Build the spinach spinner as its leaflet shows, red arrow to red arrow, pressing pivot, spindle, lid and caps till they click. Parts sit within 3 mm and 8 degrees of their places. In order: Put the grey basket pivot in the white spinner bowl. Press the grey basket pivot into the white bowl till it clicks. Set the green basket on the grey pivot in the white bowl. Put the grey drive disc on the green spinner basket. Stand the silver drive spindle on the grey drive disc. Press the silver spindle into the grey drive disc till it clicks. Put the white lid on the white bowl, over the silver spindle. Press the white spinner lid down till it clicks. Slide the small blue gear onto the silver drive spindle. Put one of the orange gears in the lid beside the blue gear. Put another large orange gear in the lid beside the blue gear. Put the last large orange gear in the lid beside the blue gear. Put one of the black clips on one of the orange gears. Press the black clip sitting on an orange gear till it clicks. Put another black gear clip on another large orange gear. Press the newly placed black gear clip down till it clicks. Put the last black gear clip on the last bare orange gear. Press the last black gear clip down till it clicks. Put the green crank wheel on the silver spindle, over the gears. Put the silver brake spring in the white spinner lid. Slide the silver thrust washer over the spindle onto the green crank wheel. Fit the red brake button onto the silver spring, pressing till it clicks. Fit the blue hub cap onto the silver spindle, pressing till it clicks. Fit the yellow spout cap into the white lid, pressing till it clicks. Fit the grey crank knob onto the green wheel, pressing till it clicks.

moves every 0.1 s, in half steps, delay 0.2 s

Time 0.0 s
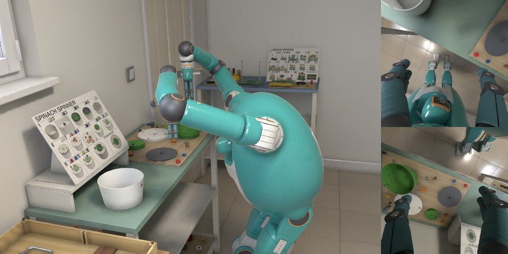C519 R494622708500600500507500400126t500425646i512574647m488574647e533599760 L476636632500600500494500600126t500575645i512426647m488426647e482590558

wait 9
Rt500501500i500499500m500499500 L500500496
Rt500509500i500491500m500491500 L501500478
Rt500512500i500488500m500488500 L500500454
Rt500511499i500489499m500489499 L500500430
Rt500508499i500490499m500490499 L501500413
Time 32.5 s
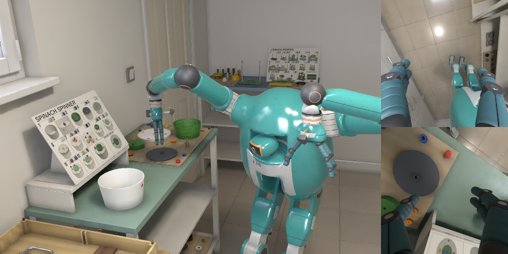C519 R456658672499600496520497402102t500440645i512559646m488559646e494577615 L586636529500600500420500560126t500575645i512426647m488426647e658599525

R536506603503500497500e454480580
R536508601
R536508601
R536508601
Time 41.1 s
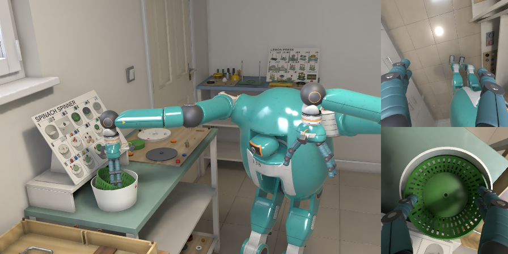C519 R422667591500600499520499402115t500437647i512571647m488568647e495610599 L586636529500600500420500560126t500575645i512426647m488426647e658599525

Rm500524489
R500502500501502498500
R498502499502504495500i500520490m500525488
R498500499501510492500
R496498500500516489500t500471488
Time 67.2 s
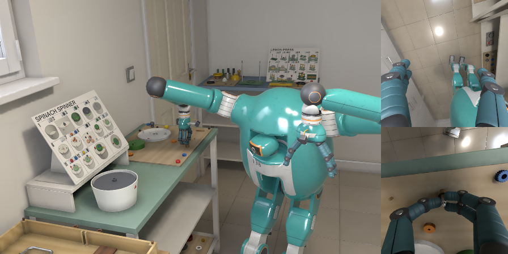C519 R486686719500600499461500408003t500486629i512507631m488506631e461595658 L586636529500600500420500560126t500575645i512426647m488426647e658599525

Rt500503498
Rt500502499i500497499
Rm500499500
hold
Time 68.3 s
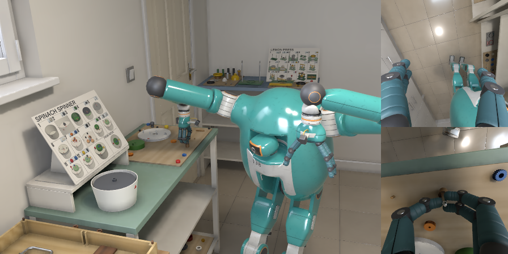C519 R486684719500600499461499408000t500489629i512507631m488504629e461595657 L586636529500600500420500560126t500575645i512426647m488426647e658599525

R459458425e539484395
R452466411e553486388
R450472406499500502500
R448476405
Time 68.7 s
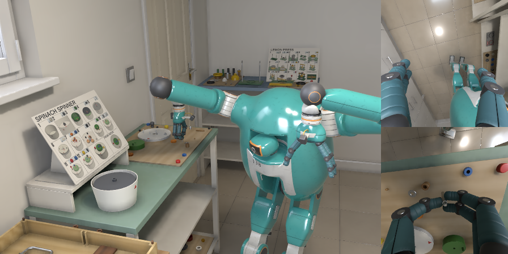C519 R479674706500600500461500408000t500489629i512507631m488504629e467592640 L586636529500600500420501560126t500575645i512426647m488426647e658599525

R448478405
R448480405
R449482403499500502500
R447482402e566508444
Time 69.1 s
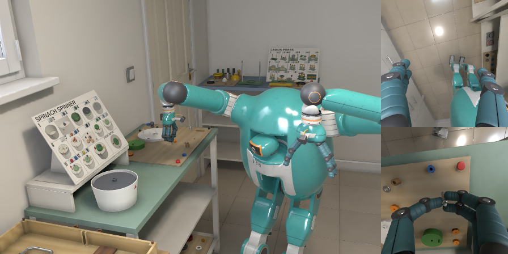C519 R468668685500600500461500408000t500489629i512507631m488504629e481592617 L586636529500600500420501560126t500575645i512426647m488426647e658599525

R447482402e561504455
R449480403
R448482405497500501500
R448482405
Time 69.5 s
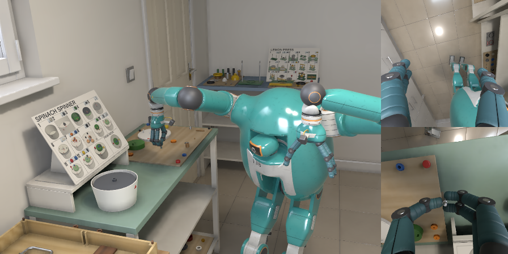C519 R457664663501600501461501408000t500489629i512507631m488504629e496595603 L586636529500600500420500560126t500575645i512426647m488426647e658599525

R447482402i500496498
R447484402i500497498e521508487
R449488403497500503500e514502493
R449490401i500496498
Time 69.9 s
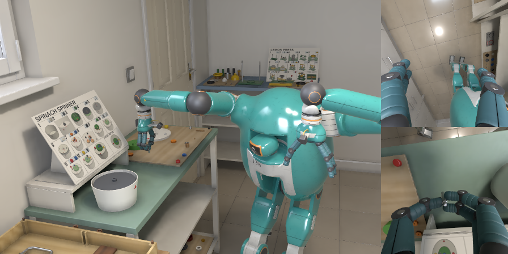C519 R446660642501600501461501408000t500489629i512507631m488504629e504598598 L586636529500600500420500560126t500575645i512426647m488426647e658599525

R448490401t500503498m500499499
R447492402i500495497
R449494403t500504498m500498499
R449496403
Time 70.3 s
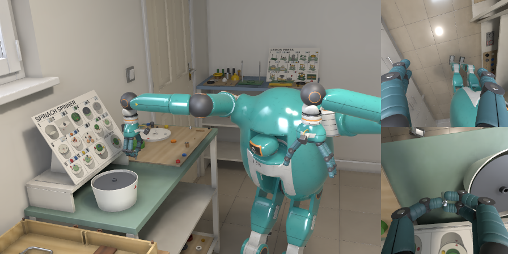C519 R435658620500600500461500408000t500489629i512507631m488503629e505600596 L586636529500600500420500560126t500575645i512426647m488426647e658599525

R450498406t500505498i500494497
R451502413m500499500
R460508428
R470512448
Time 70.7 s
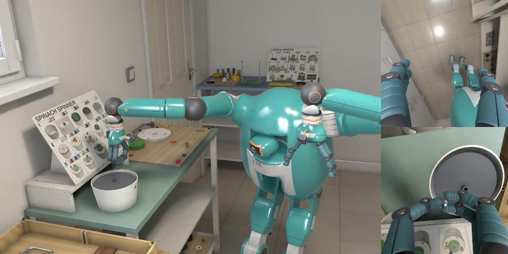C519 R424657599501600501461501408000t500490630i512508631m488502628e499604598 L586636529500600500420500560126t500575645i512426647m488426647e658599525

R483508473497500501500
hold
hold
Rt500502499i500495497m500501501
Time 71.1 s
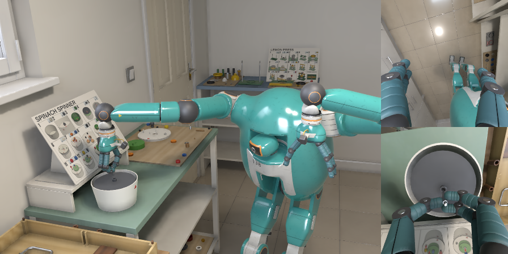C519 R419659590501600501461501408000t500490630i512508631m488502629e492607602 L586636529500600500420500560126t500575645i512426647m488426647e658599525

R500500500497500501500
R501500503487500501500
R504500506478500501500
R502498505484500502500m500501500e509480500
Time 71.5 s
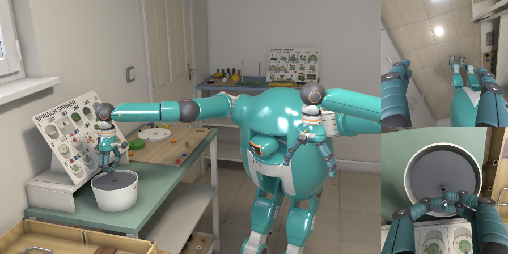C519 R419659590500600498461498408000t500490630i512508631m488502629e492607602 L586636529500600500420500560126t500575645i512426647m488426647e658599525

hold
R500500500
hold
hold
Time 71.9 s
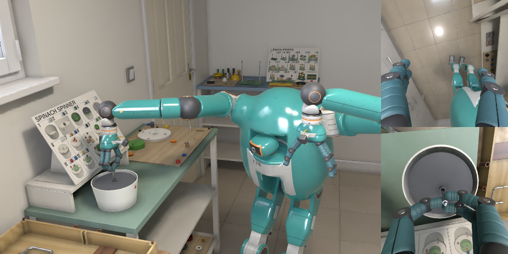C519 R419659590499599488461489409000t500490630i512508631m488503629e494603602 L586636529500600500420500560126t500575645i512426647m488426647e658599525

R500504500501500498500
R501512498503500497500
R499516497
R500516500
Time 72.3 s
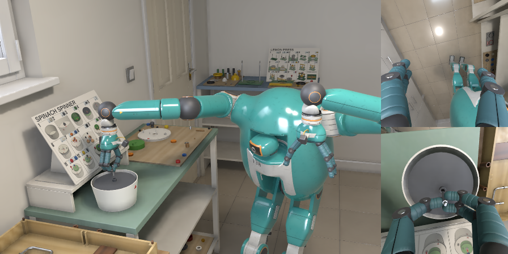C519 R420660590500599489461490408000t500490630i512508631m488503629e493604602 L586636529500600500420500560126t500575645i512426647m488426647e658599525

R500514500
R500514500
R500514500
R500512500
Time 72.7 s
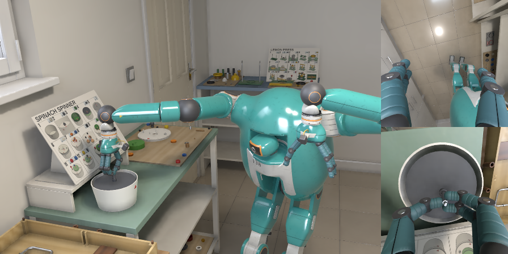C519 R420663590501600490461491408000t500490630i512508631m488503629e493606601 L586636529500600500420500560126t500575645i512426647m488426647e658599525

hold
hold
Rt500502499i500496498
Rt500501500i500499500
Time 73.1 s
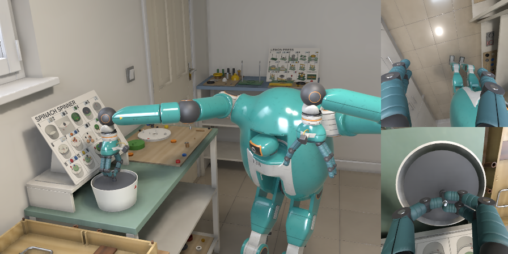C519 R420665590501600490461491408000t500490630i512507631m488503629e493607601 L586636529500600500420500560126t500575645i512426647m488426647e658599525

Rt500499500i500501500m500501500
Rt500497500i500502500m500503500
Rt500496500i500504500m500504500
Rt500495500i500505500m500505500
Rt500497500i500505500m500508501
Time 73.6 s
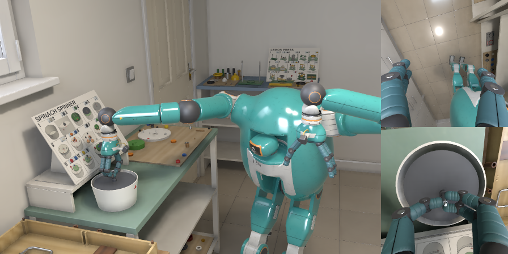C519 R420665590501600490461491408001t500488630i512509631m488504629e493607601 L586636529500600500420500560126t500575645i512426647m488426647e658599525

Rt500499500m500507501
hold
hold
hold
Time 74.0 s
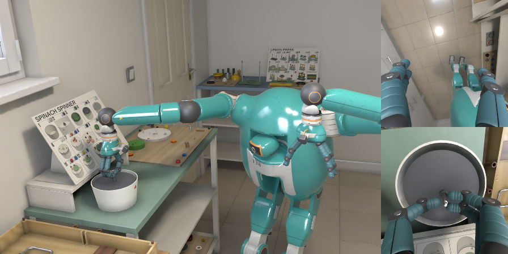C519 R420665590501600490461491408012t500484630i512514631m488512630e493607601 L586636529500600500420500560126t500575645i512426647m488426647e658599525

Ri500500499m500501500
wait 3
R500486500
R500470500
R499464497
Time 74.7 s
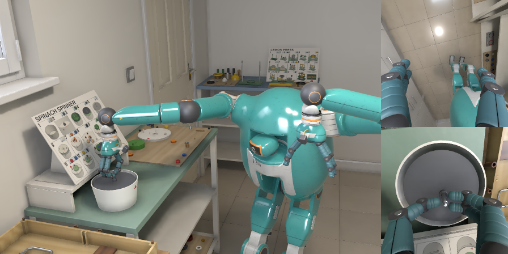C519 R420665590501600490461491408013t500484630i512514630m488514630e493607601 L586636529500600500420500560126t500575645i512426647m488426647e658599525

R501470494
R499482482
R496494474
R495506481
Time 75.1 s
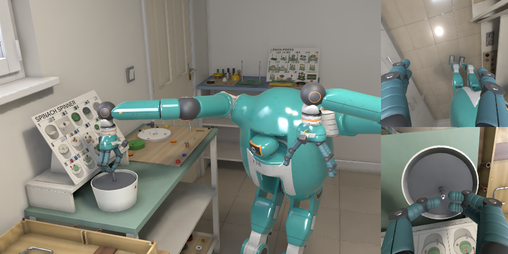C519 R420659590501600490461491408013t500484630i512514630m488514630e493604602 L586636529500600500420500560126t500575645i512426647m488426647e658599525

R499510493
R500514500
R500516500
R500522500
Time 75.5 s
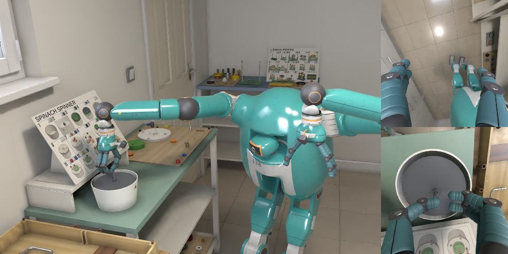C519 R419658586501600490461492408013t500485630i512514630m488514630e492604603 L586636529500600500420500560126t500575645i512426647m488426647e658599525

R500528500
R498530499t500496504
R498532499t500494506
Rt500492508
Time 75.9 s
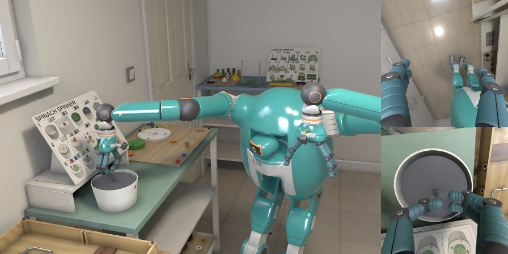C519 R419660586500600490461491408009t500489625i512514630m488514630e492605602 L587636529500600500420500560126t500575645i512426647m488426647e658599525

R499526497t500490510
R499508497t500488511
R499490497t500487512
R498474499t500487512
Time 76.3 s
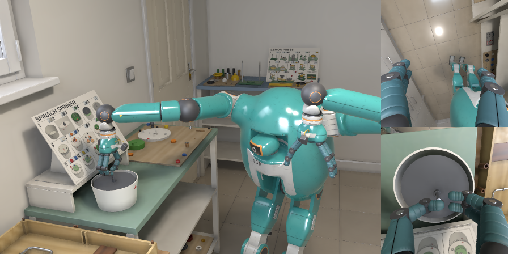C519 R419661586500600491461492408007t500491622i512514630m488514630e492606602 L587636529500600500420500560126t500575645i512426647m488426647e658599525

R500466500498500499500t500490509
R500474500t500497503
Rt500506496
R500500500t500508494
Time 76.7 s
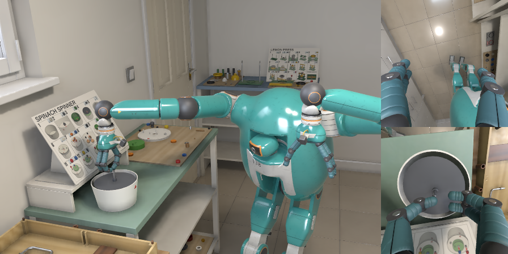C519 R419656586501600491461492408020t500477635i512514630m488514630e491603603 L586636529500600500420500560126t500575645i512426647m488426647e658599525

Rt500506495
Rt500503497
hold
R501500512t500492499i500508500m500508500
